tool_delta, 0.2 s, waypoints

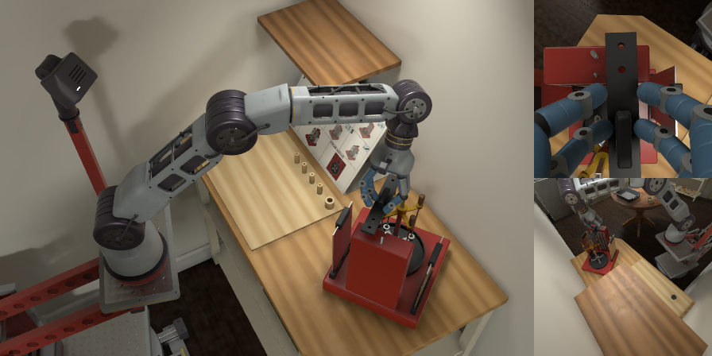R 214 1052 802, -19 92 -33, -88 -1 48, 25, tips 18 -21 147, 18 20 146, -18 17 146, -18 -17 146. Base. Camera 1421, -4 77 64, 100 5 0

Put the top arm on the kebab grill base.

R500499500500500500501t500500500m500483493r500517493 B500500500
